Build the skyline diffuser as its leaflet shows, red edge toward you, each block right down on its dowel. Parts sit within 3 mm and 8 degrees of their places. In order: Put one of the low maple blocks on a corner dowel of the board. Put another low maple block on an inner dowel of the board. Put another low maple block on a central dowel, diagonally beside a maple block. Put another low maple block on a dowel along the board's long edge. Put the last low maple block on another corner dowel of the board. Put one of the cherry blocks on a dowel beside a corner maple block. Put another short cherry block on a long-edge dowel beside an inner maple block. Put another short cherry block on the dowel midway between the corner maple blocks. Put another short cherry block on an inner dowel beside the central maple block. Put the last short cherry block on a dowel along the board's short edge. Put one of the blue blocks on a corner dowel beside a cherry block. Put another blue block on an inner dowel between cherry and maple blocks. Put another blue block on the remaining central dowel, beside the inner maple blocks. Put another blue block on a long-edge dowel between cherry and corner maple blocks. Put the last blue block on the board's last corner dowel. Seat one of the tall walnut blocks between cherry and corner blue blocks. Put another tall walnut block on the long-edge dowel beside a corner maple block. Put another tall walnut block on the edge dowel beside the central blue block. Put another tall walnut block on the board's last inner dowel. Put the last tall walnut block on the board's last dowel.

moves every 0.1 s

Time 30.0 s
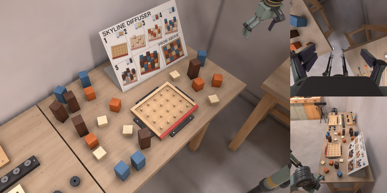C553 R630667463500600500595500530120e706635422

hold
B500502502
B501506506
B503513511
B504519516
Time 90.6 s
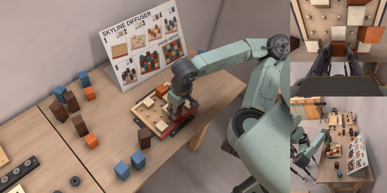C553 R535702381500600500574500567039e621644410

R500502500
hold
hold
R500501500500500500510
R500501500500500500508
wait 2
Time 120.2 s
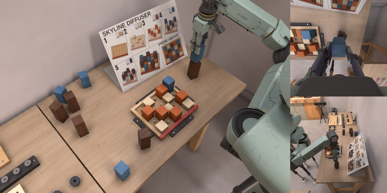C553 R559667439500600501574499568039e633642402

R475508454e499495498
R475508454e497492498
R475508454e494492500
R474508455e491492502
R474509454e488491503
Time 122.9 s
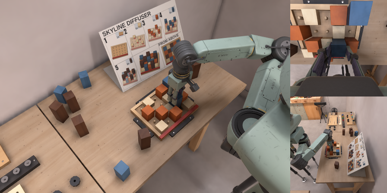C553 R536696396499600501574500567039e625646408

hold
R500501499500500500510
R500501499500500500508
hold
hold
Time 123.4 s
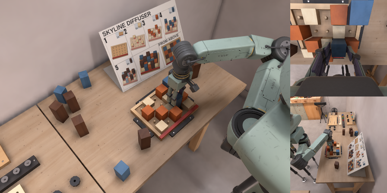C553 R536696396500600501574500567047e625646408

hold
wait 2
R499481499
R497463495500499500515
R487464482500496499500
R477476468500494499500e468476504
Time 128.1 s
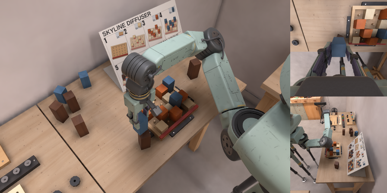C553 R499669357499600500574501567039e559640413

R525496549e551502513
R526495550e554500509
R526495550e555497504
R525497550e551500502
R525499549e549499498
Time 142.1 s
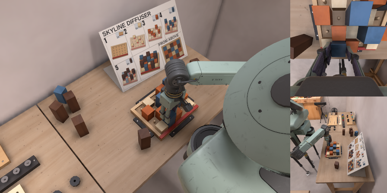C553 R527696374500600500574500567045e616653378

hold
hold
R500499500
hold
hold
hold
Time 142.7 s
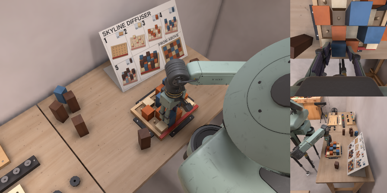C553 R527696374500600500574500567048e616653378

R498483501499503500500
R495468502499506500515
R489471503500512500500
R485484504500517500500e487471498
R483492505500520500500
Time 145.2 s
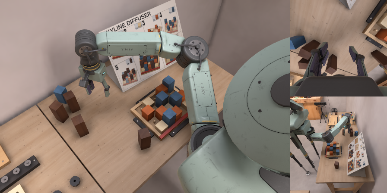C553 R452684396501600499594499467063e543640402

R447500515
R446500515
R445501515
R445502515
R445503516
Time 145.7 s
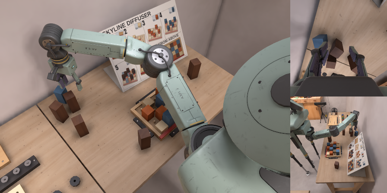C553 R423685404501600499594499467063e513643395

R450507515
R457511512
R472513508502499501500
R487512504
R496507503
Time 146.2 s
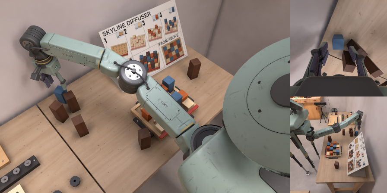C553 R408690409500600500594500467063e492649383

hold
hold
R500500500
R500502500
R500511501
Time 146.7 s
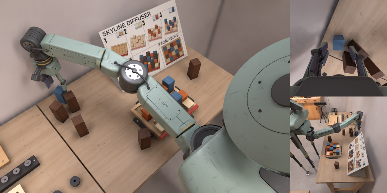C553 R407691409500600500595500467063e492650383

R500521501500500500487
R500523501e505506507
R500518501499500500469
R500510500
hold
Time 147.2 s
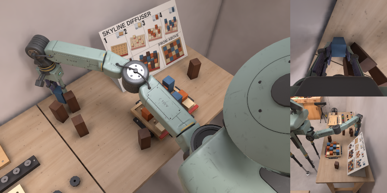C553 R407700409500600500595500467040e494653386

R500501500
hold
hold
R500481500
R500461500500499500500
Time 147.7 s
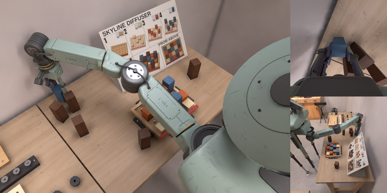C553 R407695410500600499595500468039e493652385

R502447499501496500500
R505448498501493500500
R508457498500488500500
R511469498500483500500
R513480498500481500500
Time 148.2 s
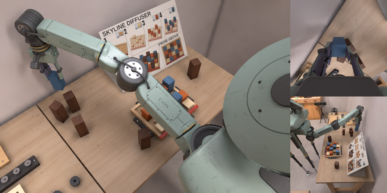C553 R411673409499600500599501488039e491642378

R513487498500481500500
R513492498500481499500
R513494497500480499500
R513496497500480500500
R513497498499481500500
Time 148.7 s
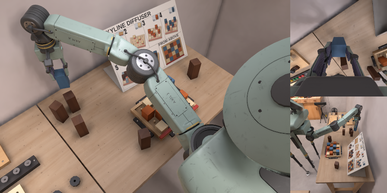C553 R418669407499600500597500525039e500638384

R513498498499481500500
R512499498500481500500
R513500498500481499500
R513501497500481499500
R513501497500481500500
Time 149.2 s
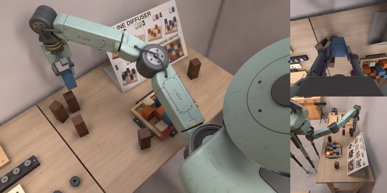C553 R425669406500600501582500557039e508638390

R517501497499483500500
R532502494499490500500
R547503491
R554502490
R556503490499500499500e556497513
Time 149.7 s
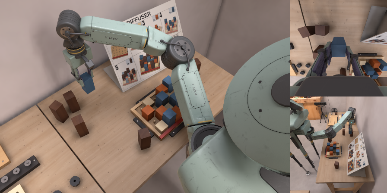C553 R447670401499600501574500567039e530637399

R555504489e555497508
R555503489
R556503489
R556503490
R556505490
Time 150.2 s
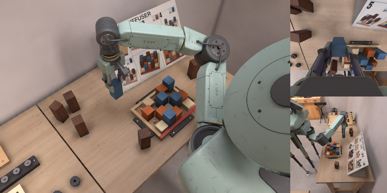C553 R476673395499600501574500568039e560637401

R555506490
R550509490
R545511492
R529512495e528509494
R515512497
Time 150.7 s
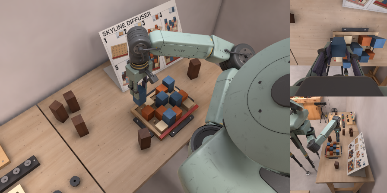C553 R498678391499600500574500568039e583643397

R505508499
R502505500
hold
R500502500
hold
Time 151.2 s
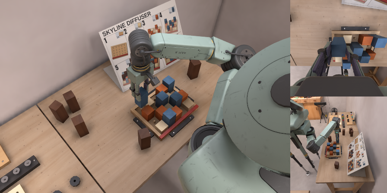C553 R499680391500600500574500567039e585645397

hold
hold
R500502500
R500506500
R500516500
R500525500
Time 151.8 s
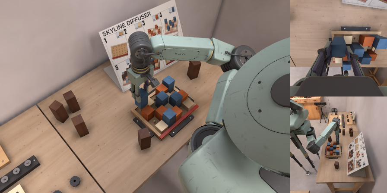C553 R499684391500600500574500567039e585647398

R500527500
R500523500
R500519500
R500515500
R500509500
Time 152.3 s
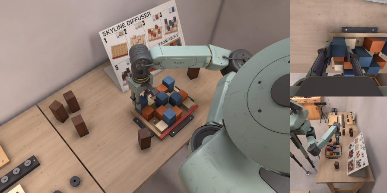C553 R498696391500600500574500567039e587653399

hold
hold
R500502500500500500510
R500501500500500500508
R500500500
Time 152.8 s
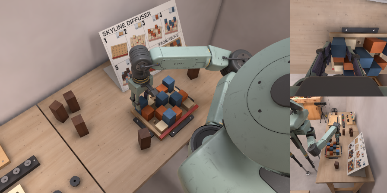C553 R498696391500600500574500567047e587653399

hold
hold
hold
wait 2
R500487498500502500500e500489497
R500475496500505500500
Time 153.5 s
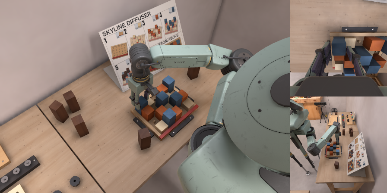C553 R498692390500600500575500566047e587651399

R501477493500510500500
R501488489500515500515
R501494488500517500500
R501494487500517500500
R502494484499516500500
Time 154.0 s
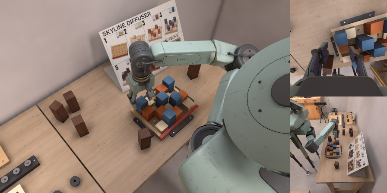C553 R499686384500600500591500542062e587643396

R502494479499514500500
R502491469500508500500
R503487459
R504487453e489495502
R504490452e485496504
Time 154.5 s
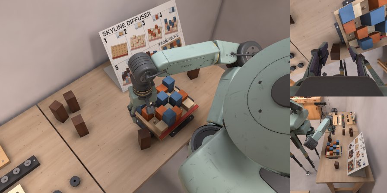C553 R500680364499600501595500533062e585636393

R504499458e485498505
R503507466e482506510
R502512479e486511511
R501511492
R500506499
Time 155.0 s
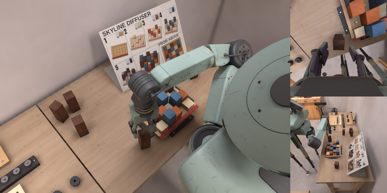C553 R501684352500600501594500533062e578637397

R500502500
hold
hold
R500512501
R500523501500499500488
R500523501
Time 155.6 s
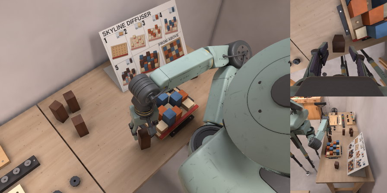C553 R501689352500600500594500533062e578640398

R500517500500500500468
R500510500
hold
hold
R501481502500498500500
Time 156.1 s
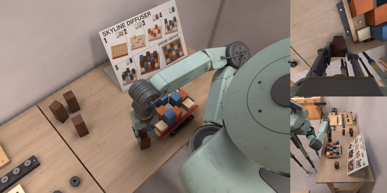C553 R501694352500600500594500533040e578642399

R503462505500495500500e504493496
R507454512500490500500e506498497
R510457517500485500500e505505500
R512465521500482499500e508508501
R513475523500481499500e515500494
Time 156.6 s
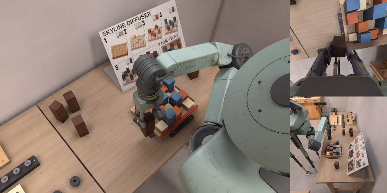C553 R505674359499600500585501552039e582642398

R515482527500483499500e525495487
R519485532500488500500e533494481
R523488539501494500500e539493475
R526490545e538495474
R527492548e533496475
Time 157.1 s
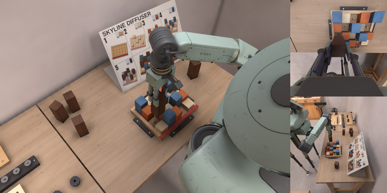C553 R516666377500600499574501567039e599640387

R528494550e529494474
R528495548e522496479
R528496548e515504489
R525499545e511502491
R523503541e509498490
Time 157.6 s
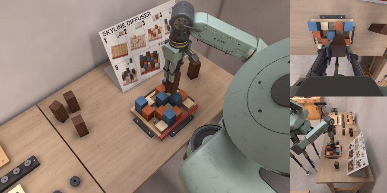C553 R532664403500600499574501567039e610640378

R515507527e507500493
R508509514
R502508505
R500504501
R500502500
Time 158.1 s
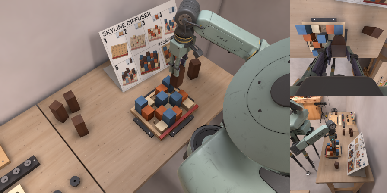C553 R536667411500600500574500567039e612641376

R500502500
hold
hold
hold
R499502500500499500500
R499506500
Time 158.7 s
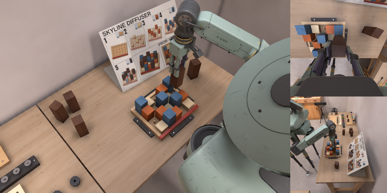C553 R536668411500600500574500567039e612642377

R500515500
R501524500
R500532500
R500535500e507516500
R500529500e506512499
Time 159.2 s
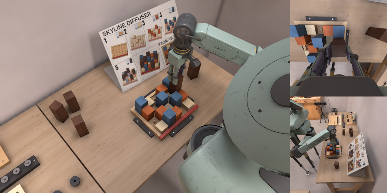C553 R536682411500600500574500568039e615649377

R500521499
R500516500
R500512500
R500507500
hold
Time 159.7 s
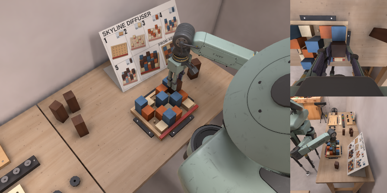C553 R536690411500600500574500567040e616653377

hold
R500502500500500500510
R500501500500500500507
hold
hold
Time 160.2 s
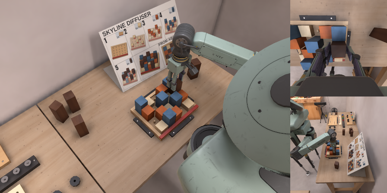C553 R536690411500600500574500567047e616653377

hold
hold
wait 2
R501483502500502500500
R503468504500506500515
R507472508500511500500
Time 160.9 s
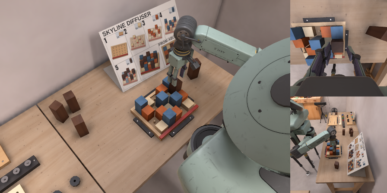C553 R537681412500600500578500563051e615649377

R510484513500516500500
R512492515499519500500
R513495517500518500500e502491493
R520498526500511500500e502495495
R529499538
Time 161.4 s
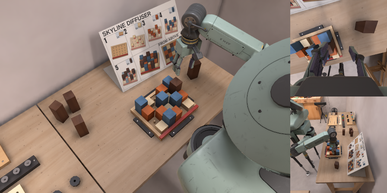C553 R546678423500600499592501540062e616645374

R533502543500501500500
R532505543
R530509540
R526512534
R516514522e500502501
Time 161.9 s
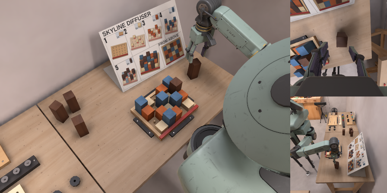C553 R562682443499600499592501539062e615650377

R507512510e501496497
R502507502
hold
hold
hold
R499511500
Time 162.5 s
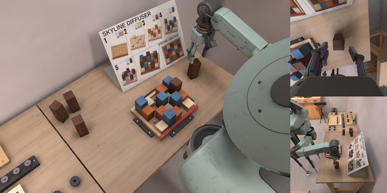C553 R563684445500600499592500539062e616649376

R499522500501499500488
R500523500
R501518500500500500470
R500510500
R500505500
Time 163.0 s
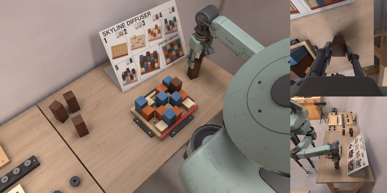C553 R563694445500600500592500540040e618654376

hold
hold
R499484498500498500500
R498465494500496500500
R496454487500491500500
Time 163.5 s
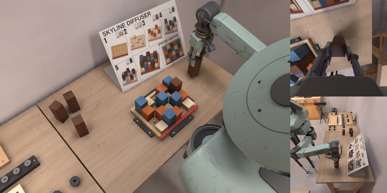C553 R562687444500600500590500543040e617651376

R494456481500486500500
R492464478500483500500
R491471475499483500500
R490476470499487500500
R487477464499493500500
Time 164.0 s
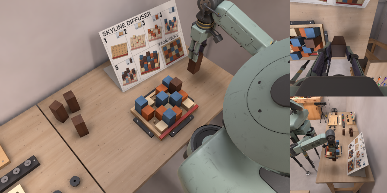C553 R558668431500600500576500565040e616644372

R485479458e504485485
R485481454500499500500
R484483452e504492489
R483485452e502497495
R483491452e501499497
